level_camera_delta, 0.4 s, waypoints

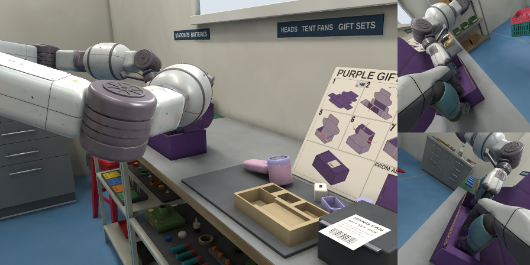R -95 343 1140, -4 100 9, -45 -10 89, 8, tips 22 38 153, 23 79 155, 8 55 93. L -162 317 1267, -1 100 3, -46 -3 89, 0, tips 23 -43 151, 27 -67 152, 9 -55 80. Base. Camera 368, -1 26 97, 100 6 0

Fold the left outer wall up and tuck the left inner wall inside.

R500508499501500501505t500495502i500500500m500500500 L498499504479500489500t503476491i503522491m500500499 B500500500
